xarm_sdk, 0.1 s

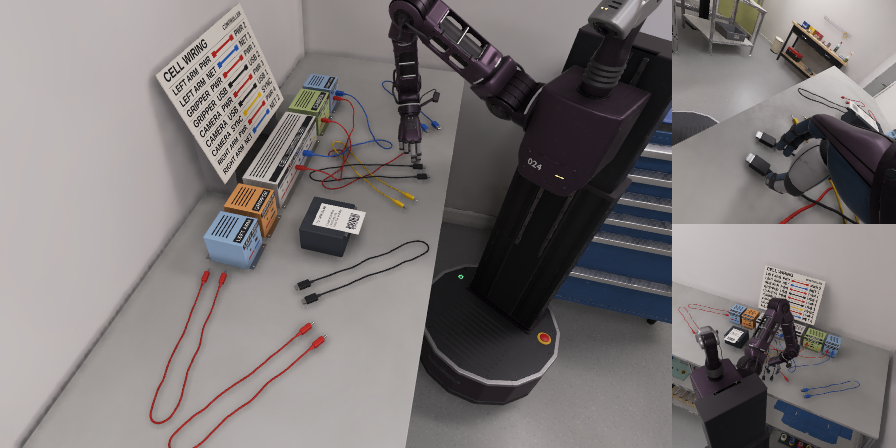R 148 -352 48, -9 11 -99, 73 69 1, 30, tips 13 18 105, 20 61 105, 6 61 105, -9 34 55, -18 32 50. Base. Camera 993 237 831, -45 -51 -73, -74 67 0
arm.set_servo_cartesian([147.7, -352.3, 48.2, 179.7, -8.1, 133.3])
arm.set_gripper_position(319)
arm.move_thumb(12.6, 17.8, 104.5)
arm.move_index(19.9, 60.8, 105.3)
arm.move_middle(5.6, 60.5, 104.9)
arm.move_ring(-8.7, 33.7, 55.4)
arm.move_little(-18.2, 32.5, 50.3)
base.move(0.0, 0.0, 0.0)

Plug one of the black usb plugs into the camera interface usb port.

arm.set_servo_cartesian([141.3, -346.9, 29.7, 179.7, -8.1, 133.3])
arm.move_thumb(12.7, 17.6, 104.5)
arm.move_index(19.8, 60.9, 105.3)
arm.move_middle(5.6, 60.6, 104.9)
arm.move_ring(-8.8, 33.7, 55.3)
arm.move_little(-17.9, 32.4, 50.3)
